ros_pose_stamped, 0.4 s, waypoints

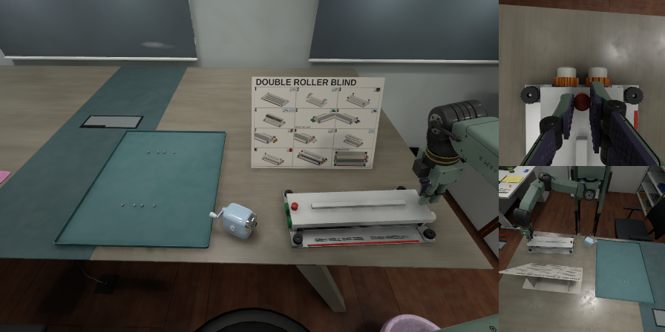R 650 -456 845, 2 -27 -96, -100 -7 0, 16. Base. Head 2 45. Camera 238 3 1346, 71 2 -70, 3 -100 0
pose: {position: {x: 0.6504, y: -0.4555, z: 0.8450}, orientation: {x: 0.726, y: -0.674, z: 0.101, w: 0.094}}
gripper: {position: 0.0160}
base: {forward: 0.0000, left: 0.0000, turn_left: 0.000}
head: {pan: 0.031, tilt: 0.780}

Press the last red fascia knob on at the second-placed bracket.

pose: {position: {x: 0.6502, y: -0.4556, z: 0.8400}, orientation: {x: 0.726, y: -0.674, z: 0.101, w: 0.094}}
gripper: {position: 0.0000}
base: {forward: 0.0002, left: -0.0001, turn_left: 0.000}
head: {pan: 0.033, tilt: 0.781}
